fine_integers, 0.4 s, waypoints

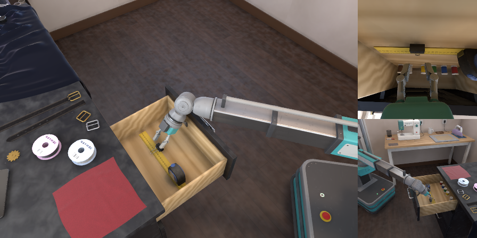R 952 -14 53, 46 42 -78, -73 68 -6, 30. Camera 773 474 905, 12 -58 -81, -99 -17 -2
95192,-1445,5330,-10119,22714,2710,3039

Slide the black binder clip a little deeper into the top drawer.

94489,-2510,4509,-9993,23608,3164,3038
